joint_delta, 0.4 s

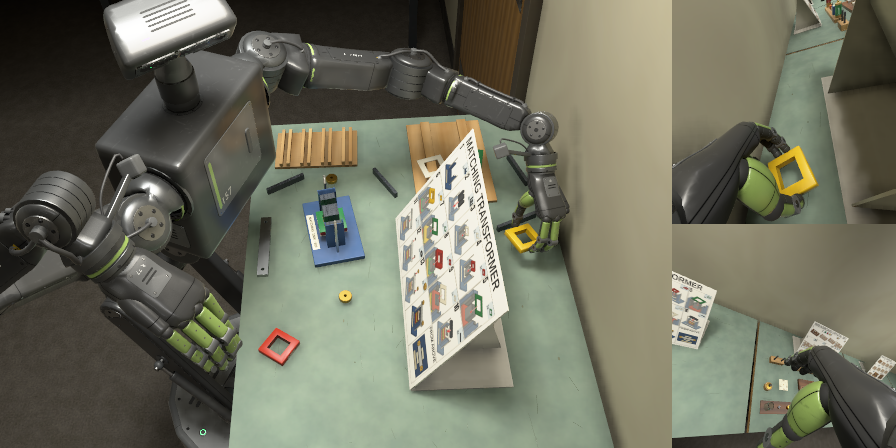R joints 36 115 14 107 117 -94 22, 287 -400 499, 0 0 -100, 100 0 0, 96, tips 15 -12 123, 21 106 124, 4 106 125, -13 107 122, -28 104 102. L joints 65 39 -66 52 106 -62 -36, 599 249 61, -20 -22 -96, -75 66 0, 56, tips 15 -10 124, 24 -80 125, 6 -80 125, -10 -43 56, -22 -41 51. Torso joints 446. Base. Camera 675 -729 1234, -30 57 -77, 92 40 -6

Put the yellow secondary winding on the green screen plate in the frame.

R500499499500499500500500t500500500i500500500 L576575486652493458634485t501488499i499505500m500507499r500500500l500500500 B500500500
